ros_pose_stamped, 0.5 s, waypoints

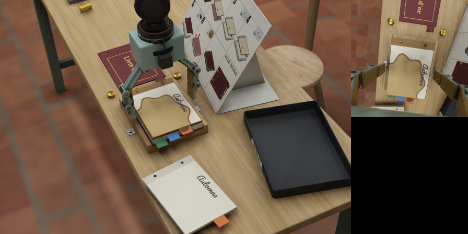R 833 -372 62, 0 0 -100, -100 1 0, 164. Camera 1245 753 1130, -27 -68 -68, -91 41 -5
pose: {position: {x: 0.8328, y: -0.3722, z: 0.0617}, orientation: {x: 0.705, y: -0.709, z: 0.000, w: 0.002}}
gripper: {position: 0.1643}

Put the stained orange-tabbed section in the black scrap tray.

pose: {position: {x: 0.8328, y: -0.3722, z: 0.0618}, orientation: {x: 0.705, y: -0.709, z: 0.000, w: 0.000}}
gripper: {position: 0.1323}
